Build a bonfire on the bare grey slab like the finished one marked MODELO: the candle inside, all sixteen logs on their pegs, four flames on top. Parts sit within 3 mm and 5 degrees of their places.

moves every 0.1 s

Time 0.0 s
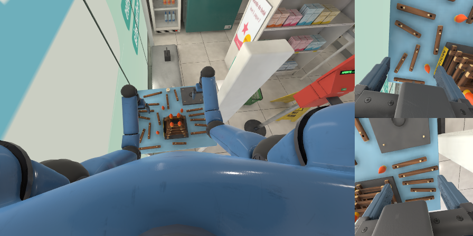C565 R543686370500600500599500511094e549643292 L439686339500600500599500511094e444651263

R500500500500500500461 L500500500500500500460
R504497496502500500500 L502501494500498500460
R511492489506500500500 L504503484500496500460
R520485479510500500500 L508507470500492500500
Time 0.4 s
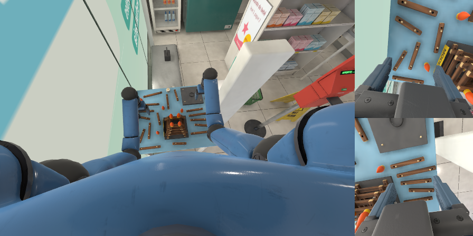C566 R547684367500600506599499511070e551645287 L441687334500600500599500515080e445652259

R529478469513500500500 L512510456500488500460
R535474463513500499500 L515512448500486500469
R537473461513500498500 L515513446500486500500
R537473462512500496500 L515514446500486500500
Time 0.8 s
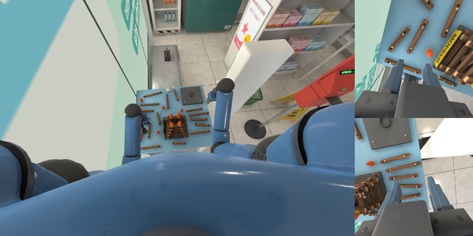C565 R562672352502596527599495510055e554652268 L447693312500600500593500536042e445654238

R537474463511501495500 L514514447500485500500
R536475464509501494500 L513513450499486499500
R534476465506501493500 L513513453499487499500
R528481471503501494500 L511510461500489500500
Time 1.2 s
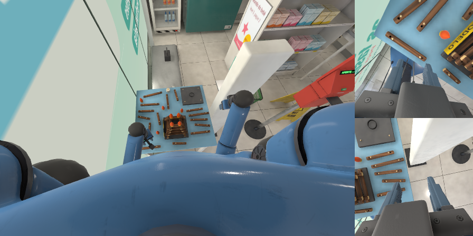C565 R577661336510592539599486508055e554654252 L453699290500600500584500555042e443651214

R520487480501501496500 L508507473500493500500
R511493489 L504504486500496500500
R504498497
hold
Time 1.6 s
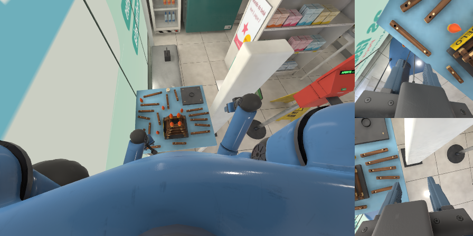C565 R581659331513591539598483507055e553654249 L454700284499600500581500559042e440649206

L500500501
hold
B500500503
B501499512
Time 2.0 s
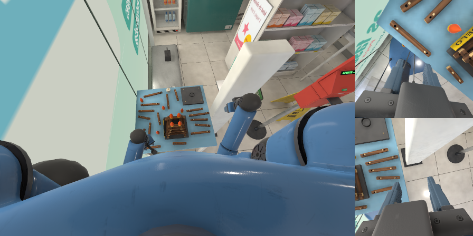C565 R581659331513591539598483507055e553654249 L454700285500600500581500559042e440649206

B502498524
B503497536
R500500501 B504497546
B505496555
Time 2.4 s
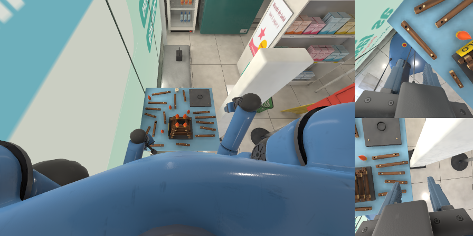C565 R581659331513591539598483507055e553654248 L454700284500600500581500559042e439649207

B506496563
B506495569
B506495573
B506495575
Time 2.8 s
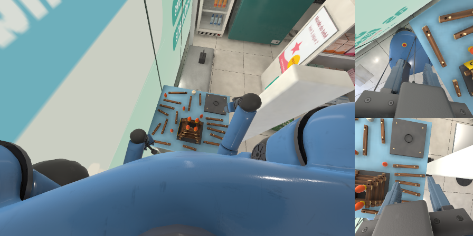C565 R581659331513591539598483507055e554654247 L454700284500600500581500559042e439649207

B507495575
B506495572
B506495567
B505496561
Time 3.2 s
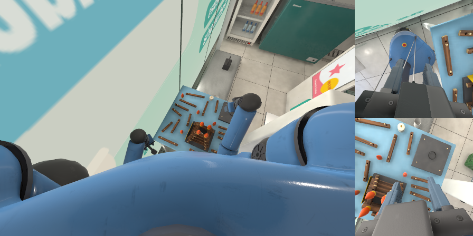C565 R581659331513591538598483507055e554654247 L454700284500600500581500559042e439649207

B505496554
B504497545
B503498534
B501499522
